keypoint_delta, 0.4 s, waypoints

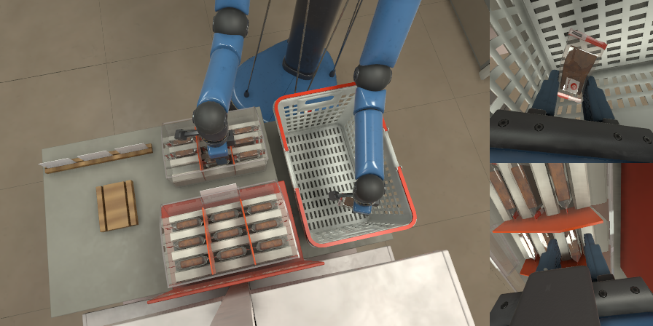R -71 931 284, 3 100 -7, 17 -8 -98, 36. L 372 1104 164, 19 98 -4, 21 0 98, 35. Base. Camera 1210, 0 96 27, 100 0 0

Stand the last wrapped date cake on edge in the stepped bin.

R490486502522499498512497497 L478484512541488479518494497 B500500500
